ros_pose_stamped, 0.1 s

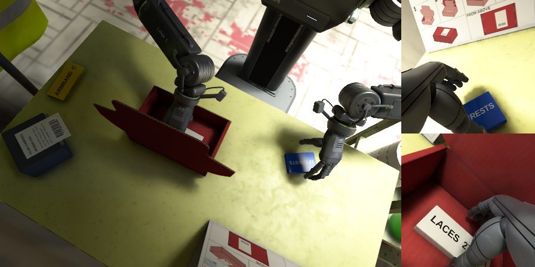R 569 -99 33, 0 1 -100, 100 8 0, 81, tips 13 -8 104, 18 87 105, 4 86 105, -10 87 103, -24 85 87. L 459 234 57, 17 -26 -95, -84 -54 0, 81, tips 13 9 103, 18 -87 105, 3 -88 105, -11 -88 102, -24 -87 86. Base. Camera 786 29 730, -33 -11 -94, -51 86 8
right_pose: {position: {x: 0.5686, y: -0.0991, z: 0.0330}, orientation: {x: -0.677, y: -0.736, z: -0.002, w: 0.002}}
right_gripper: {position: 0.0806}
right_thumb: {thumb_x: 0.0132, thumb_y: -0.0079, thumb_z: 0.1040}
right_index: {index_x: 0.0176, index_y: 0.0865, index_z: 0.1050}
right_middle: {middle_x: 0.0036, middle_y: 0.0859, middle_z: 0.1052}
right_ring: {ring_x: -0.0104, ring_y: 0.0866, ring_z: 0.1026}
right_little: {little_x: -0.0236, little_y: 0.0855, little_z: 0.0872}
left_pose: {position: {x: 0.4595, y: 0.2335, z: 0.0572}, orientation: {x: 0.868, y: -0.471, z: 0.140, w: 0.075}}
left_gripper: {position: 0.0806}
left_thumb: {thumb_x: 0.0125, thumb_y: 0.0089, thumb_z: 0.1035}
left_index: {index_x: 0.0177, index_y: -0.0873, index_z: 0.1047}
left_middle: {middle_x: 0.0029, middle_y: -0.0879, middle_z: 0.1052}
left_ring: {ring_x: -0.0106, ring_y: -0.0883, ring_z: 0.1022}
left_little: {little_x: -0.0238, little_y: -0.0867, little_z: 0.0865}
base: {forward: 0.0000, left: 0.0000, turn_left: 0.000}

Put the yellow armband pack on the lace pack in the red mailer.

right_pose: {position: {x: 0.5686, y: -0.1002, z: 0.0754}, orientation: {x: -0.680, y: -0.733, z: -0.001, w: 0.002}}
right_thumb: {thumb_x: 0.0131, thumb_y: -0.0090, thumb_z: 0.1041}
right_index: {index_x: 0.0176, index_y: 0.0867, index_z: 0.1056}
right_middle: {middle_x: 0.0036, middle_y: 0.0859, middle_z: 0.1053}
right_ring: {ring_x: -0.0103, ring_y: 0.0868, ring_z: 0.1026}
right_little: {little_x: -0.0234, little_y: 0.0854, little_z: 0.0872}
left_pose: {position: {x: 0.4594, y: 0.2335, z: 0.0572}, orientation: {x: 0.868, y: -0.471, z: 0.139, w: 0.075}}
left_thumb: {thumb_x: 0.0126, thumb_y: 0.0087, thumb_z: 0.1033}
left_index: {index_x: 0.0176, index_y: -0.0879, index_z: 0.1049}
left_middle: {middle_x: 0.0030, middle_y: -0.0881, middle_z: 0.1051}
left_ring: {ring_x: -0.0105, ring_y: -0.0885, ring_z: 0.1022}
left_little: {little_x: -0.0237, little_y: -0.0869, little_z: 0.0867}
base: {forward: 0.0000, left: -0.0002, turn_left: 0.000}
